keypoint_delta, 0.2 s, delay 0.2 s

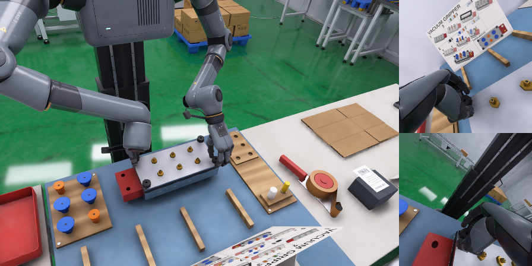R -160 721 627, 0 100 0, -22 0 97, 26, tips 17 26 124, 26 69 124, 6 68 124, -13 40 67. L 122 719 642, -2 100 0, -54 -1 84, 26, tips 17 -25 124, 26 -69 124, 6 -68 125, -13 -41 66. Base. Camera 821, 6 68 73, 100 -9 0

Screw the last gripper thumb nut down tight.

R503500499513501511483501488t500500500i500494500m500500500r500500499 L499500500494500483514500516t500501500i500506501m500502499r500500500 B500500500
